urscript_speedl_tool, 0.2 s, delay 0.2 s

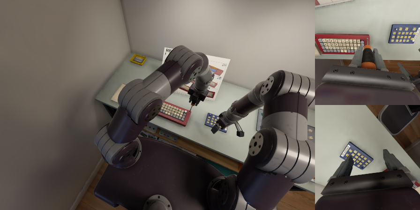R 361 777 295, -1 100 -1, -89 -1 -45, 88. L 214 719 434, 0 100 0, 83 0 -56, 30. Base. Head 24 60. Camera 1751, 0 87 50, 100 0 0

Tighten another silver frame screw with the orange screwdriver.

speedl(in_tool([0.000, 0.000, 0.000, 0.00, 0.00, 0.00]), a=5) # right
rq_move(15) # right
speedl(in_tool([0.000, -0.003, -0.001, 0.00, 0.01, -2.18]), a=5) # left
rq_move(255) # left
set_base([0.000, 0.000, 0.00])
set_head([0.00, 0.00])
